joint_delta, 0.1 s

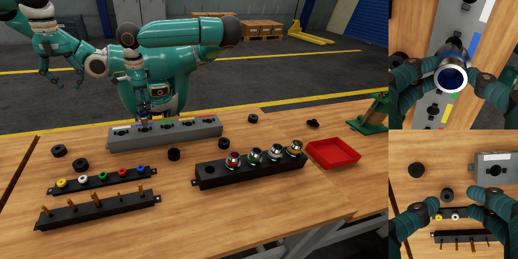R joints 29 132 26 114 -41 96 133, 332 -288 273, 0 0 -100, 0 100 0, 29, tips 0 -24 145, 12 22 146, -12 22 146. L joints 139 33 -78 102 -63 87 -67, 349 -78 171, 1 1 -100, -97 -24 -2, 25, tips 0 21 145, 12 -22 146, -12 -22 146. Torso joints 408. Base. Camera 969 -61 549, -74 22 -63, 26 96 3

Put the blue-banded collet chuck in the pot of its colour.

R501500501500501501501501i500501500m500501500 L495493480514484474513485t500474487i500523491m500523491 B500500500
